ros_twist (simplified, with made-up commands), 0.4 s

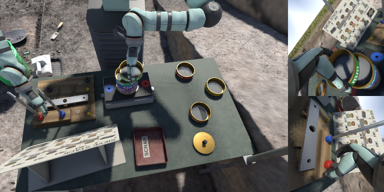R 557 -354 796, 28 -22 -93, 60 80 0, 55, tips 13 6 104, 17 74 105, 4 73 105. L 440 79 948, 1 0 -100, -100 3 -1, 81, tips 13 19 99, 18 -94 101, 3 -94 103. Base. Camera 900 89 1587, -46 6 -89, 4 100 4

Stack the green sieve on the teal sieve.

right_twist: {linear: {x: 0.000, y: -0.001, z: 0.000}, angular: {x: 0.00, y: 0.00, z: 0.00}}
right_gripper: {position: 0.055}
right_thumb: {thumb_x: 0.000, thumb_y: 0.000, thumb_z: 0.000}
right_index: {index_x: 0.000, index_y: 0.000, index_z: 0.000}
right_middle: {middle_x: 0.000, middle_y: 0.000, middle_z: 0.000}
left_twist: {linear: {x: -0.026, y: -0.049, z: 0.004}, angular: {x: -0.01, y: 0.00, z: 0.00}}
left_gripper: {position: 0.081}
left_thumb: {thumb_x: 0.000, thumb_y: 0.000, thumb_z: 0.000}
left_index: {index_x: 0.000, index_y: 0.003, index_z: 0.000}
left_middle: {middle_x: 0.000, middle_y: 0.000, middle_z: 0.000}
cmd_vel: {linear: {x: 0.000, y: 0.000}, angular: {z: 0.000}}
